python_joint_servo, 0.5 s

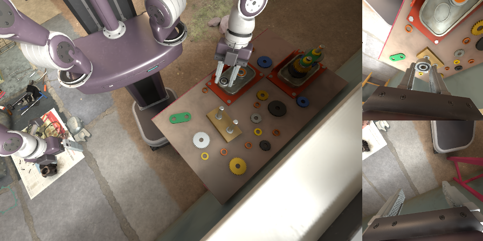R joints 38 15 30 119 0 16 -38, 284 -362 861, 0 0 -100, 0 100 0, 94. L joints 34 -9 31 123 39 37 -111, 329 268 976, 27 -27 -92, 71 71 0, 35. Torso joints 672. Base. Camera 567 42 1453, -34 7 -94, 42 91 -8
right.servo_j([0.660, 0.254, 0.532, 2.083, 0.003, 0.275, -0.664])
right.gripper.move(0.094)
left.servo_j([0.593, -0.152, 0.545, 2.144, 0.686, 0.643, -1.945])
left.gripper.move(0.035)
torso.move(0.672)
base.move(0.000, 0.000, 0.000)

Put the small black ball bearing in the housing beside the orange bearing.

right.servo_j([0.660, 0.254, 0.533, 2.082, 0.001, 0.274, -0.662])
left.servo_j([0.907, 0.054, 0.632, 1.958, 0.555, 0.731, -2.415])
left.gripper.move(0.000)
